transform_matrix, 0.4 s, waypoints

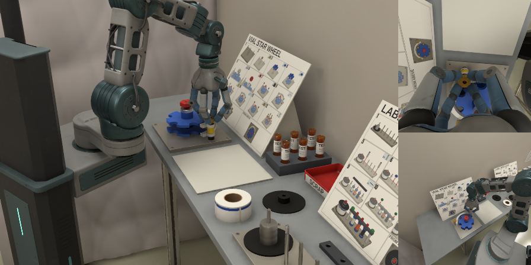R 352 -174 88, 0 0 -100, -37 93 0, 23, tips 0 -21 157, 21 0 156, 0 21 157, -21 0 157. Base. Camera -757 -1177 687, 66 63 -40, 68 -73 -4
matrix: -0.931 -0.366 0.000 0.352 -0.366 0.931 -0.002 -0.174 0.001 -0.001 -1.000 0.088; gripper: 0.023; thumb: 0.000 -0.021 0.157; index: 0.021 0.000 0.156; middle: 0.000 0.021 0.157; ring: -0.021 0.000 0.157
base: 0.000 0.000 0.000

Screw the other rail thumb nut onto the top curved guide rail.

matrix: -0.818 0.576 -0.001 0.352 0.576 0.818 -0.002 -0.174 0.000 -0.002 -1.000 0.088; gripper: 0.008; thumb: 0.000 -0.011 0.152; index: 0.006 -0.002 0.148; middle: 0.000 0.004 0.148; ring: -0.004 -0.002 0.148
base: 0.000 0.000 0.001
